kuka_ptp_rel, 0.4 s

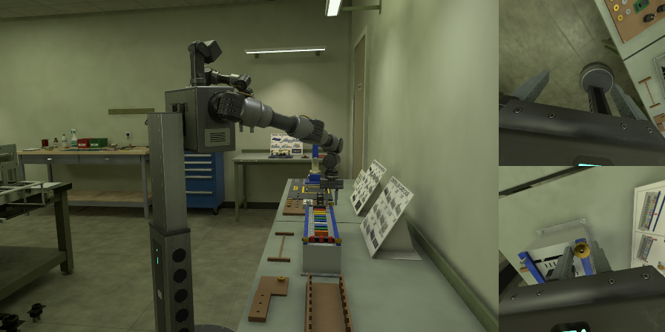R joints 73 13 -96 41 -71 -3 -109, 633 -233 140, 0 0 -100, 74 -68 0, 33. L joints 131 40 -130 101 -73 28 144, 520 362 478, 0 0 -100, 0 -100 0, 110. Torso joints 927. Base. Camera -685 -1577 605, 53 84 -15, 84 -54 -2

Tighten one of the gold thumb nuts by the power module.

R: PTP_REL {A1 -0.48, A2 -0.06, A3 1.72, A4 -0.68, A5 -0.63, A6 -1.23, A7 5.60}
R: GRIP(0.2)
